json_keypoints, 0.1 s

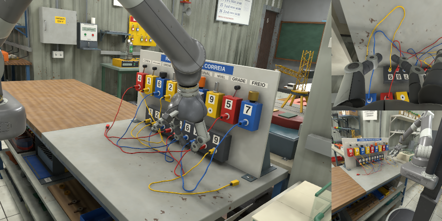R 563 -305 155, 27 11 -96, -9 99 9, 23, tips 0 -24 176, 30 124 157, 0 22 178, -30 125 157. Base. Camera -18 -828 467, 65 71 -27, 75 -65 9
{"arm": {"points": [530.6, -318.3, 269.5, 565.2, -326.2, 152.8, 561.4, -283.2, 156.8], "thumb": [0.0, -24.2, 176.2], "index": [30.3, 124.4, 157.1], "middle": [0.0, 22.4, 178.0], "ring": [-30.3, 125.1, 156.6]}, "base": [0.0, 0.0, 0.000]}

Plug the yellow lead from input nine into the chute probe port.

{"arm": {"points": [519.9, -364.2, 276.9, 549.4, -375.5, 159.1, 546.5, -332.4, 162.2], "thumb": [0.0, -24.9, 176.1], "index": [30.3, 124.6, 156.9], "middle": [0.0, 23.2, 178.4], "ring": [-30.3, 125.1, 156.8]}}
